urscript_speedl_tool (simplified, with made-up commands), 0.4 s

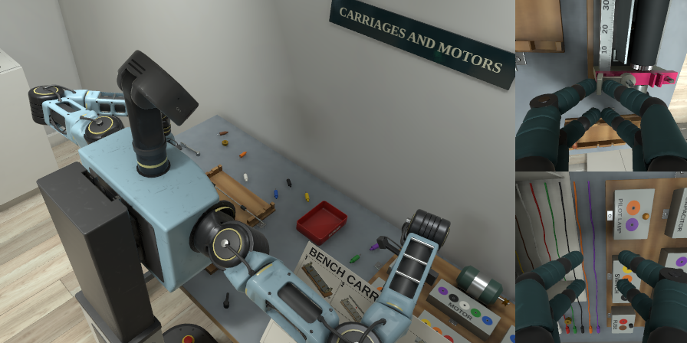R 354 869 569, 0 100 0, 72 0 69, 36, tips 18 -26 131, 19 26 131, -19 26 131, -19 -27 131. L -284 933 1064, -8 99 -11, -68 -13 -72, 4, tips 18 8 131, 19 -12 132, -19 -8 130, -19 8 131. Base. Camera 1039, 2 66 75, 100 -3 0

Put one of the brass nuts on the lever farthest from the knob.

right: speedl(in_tool([0.000, 0.000, 0.000, 0.00, 0.00, 0.00]), a=5)
right: rq_move(172)
right: set_thumb([0.000, 0.000, 0.000])
right: set_index([0.000, 0.000, 0.000])
right: set_middle([0.000, 0.000, 0.000])
right: set_ring([0.000, 0.000, 0.000])
left: speedl(in_tool([-0.007, -0.048, -0.073, 0.04, 0.01, -0.56]), a=5)
left: rq_move(215)
left: set_thumb([0.003, 0.018, 0.001])
left: set_index([0.000, -0.006, -0.003])
left: set_middle([0.000, -0.014, 0.003])
left: set_ring([0.000, 0.014, 0.000])
set_base([0.000, 0.000, 0.000])
